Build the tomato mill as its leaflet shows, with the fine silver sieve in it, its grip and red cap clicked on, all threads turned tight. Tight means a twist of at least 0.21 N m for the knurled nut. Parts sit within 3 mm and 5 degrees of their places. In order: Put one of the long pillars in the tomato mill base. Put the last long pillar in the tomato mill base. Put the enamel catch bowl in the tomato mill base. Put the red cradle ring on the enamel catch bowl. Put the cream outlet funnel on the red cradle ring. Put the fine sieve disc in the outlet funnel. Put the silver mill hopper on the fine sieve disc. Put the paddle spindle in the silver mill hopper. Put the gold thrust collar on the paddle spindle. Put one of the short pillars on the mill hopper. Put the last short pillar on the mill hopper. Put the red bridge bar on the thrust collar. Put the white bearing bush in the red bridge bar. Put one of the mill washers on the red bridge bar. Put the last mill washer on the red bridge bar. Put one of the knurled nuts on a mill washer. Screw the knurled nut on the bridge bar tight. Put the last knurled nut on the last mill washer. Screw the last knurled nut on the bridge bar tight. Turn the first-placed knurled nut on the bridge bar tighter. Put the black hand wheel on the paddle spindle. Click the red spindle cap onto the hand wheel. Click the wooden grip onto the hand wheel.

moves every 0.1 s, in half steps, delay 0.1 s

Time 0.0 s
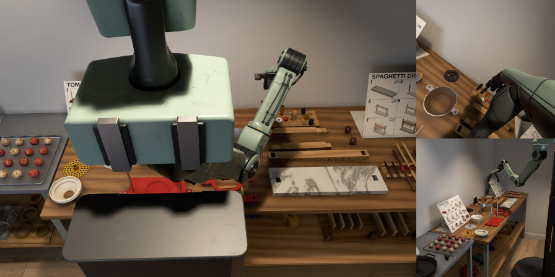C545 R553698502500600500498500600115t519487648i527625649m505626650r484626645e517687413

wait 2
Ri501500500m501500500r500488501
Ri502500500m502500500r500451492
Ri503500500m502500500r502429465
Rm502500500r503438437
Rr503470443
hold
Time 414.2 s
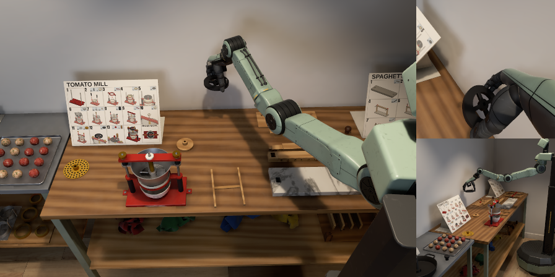C545 R504721561500600500463500593103t518496649i531617650m508619650r486552567e557685460

hold
Rt502516502
hold
hold
R486494475500498500500
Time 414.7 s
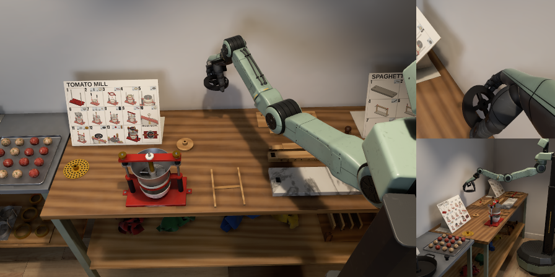C545 R504721561500600500463500593103t519496649i531617650m508619650r486552567e557685460

R471494449500496500500
R456494426500494500500
R447492412500492500500
R443492406498490499500
R445494407498490499500
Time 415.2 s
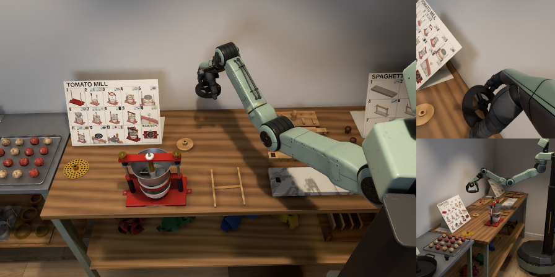C545 R492719541499600501458499591103t519496649i531617650m508619650r486552567e551700450

R445494407498492499500
R443494406498492499500
R444492404498490499500
R444492404498492499500
R445492407498492499500
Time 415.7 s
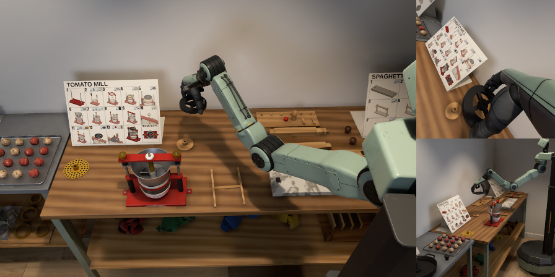C545 R476717516499600501451499587103t519496649i531617650m508619650r486552567e543709438

R445492407498490499500
R445492407498490499500
R445492407498492499500
R445492407498492499500
R445492407498492499500i499490502m500494500
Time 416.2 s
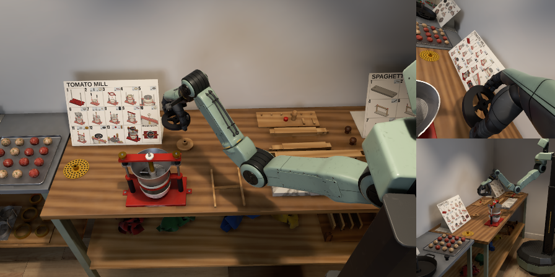C545 R461715490500600501444499583103t519496649i531617650m508619650r486552567e534712425

R445492407498492499500
R447492407498492499500
R448492410500492500500
R449492413500492500500
R459494432498492499500
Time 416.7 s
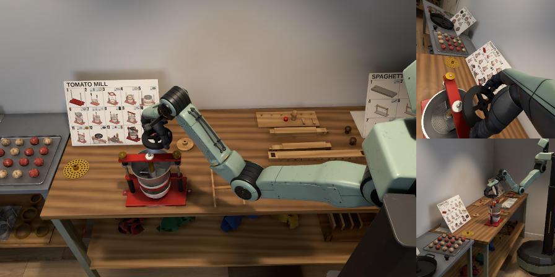C545 R447714467500600501438500579103t519496649i531617650m508619650r486552567e527713415

R472494452
R487496478
R497498492499498502500
hold
hold
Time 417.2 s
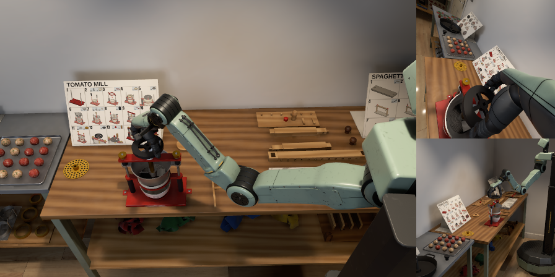C545 R441713458500600500436500577103t519496649i531617650m508619650r486552567e523712409

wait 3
R500498500
Rt502516502i499489501
hold
hold
R499518502505504498500
R497536501508506497500
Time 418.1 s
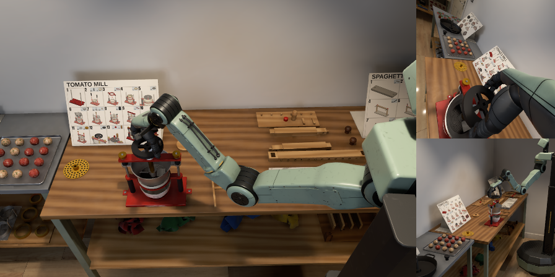C545 R441713458500600500436500577103t520495649i531617650m508619650r486552567e524712409

R498538499
R500530500
R502524501
R502516501
R500508500
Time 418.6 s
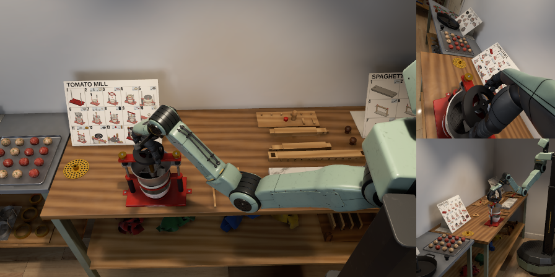C545 R441723458501600503438498578103t520495649i531617650m508619650r486552567e526717407

hold
hold
hold
R503504499t500517502
R501508498
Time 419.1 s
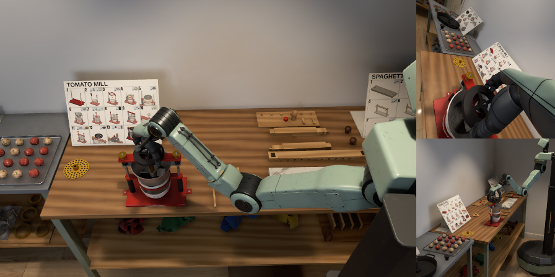C545 R441724458501600503438498578103t520495649i531617650m508619650r486552567e526717407

R500506500
R500502500
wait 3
Rt500508501i500495501m500497500
Rt501500500i500499500m500499500
Rt500499500i500501500m500501500
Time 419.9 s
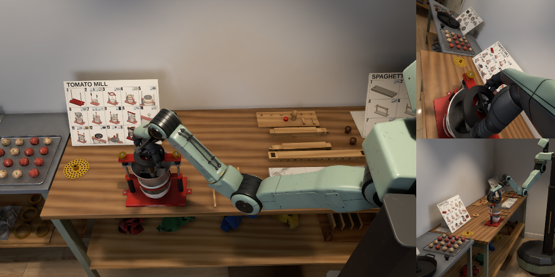C545 R441725458501600503438498578105t520494648i531617650m508619650r486552567e526718406

Rm500501500
Rt500500501i500501500m500502500
Ri500501500
Rt500496499i499503500m500505500r500500501
Rt500493498i500506499m500505500r500498505
Rr501497508
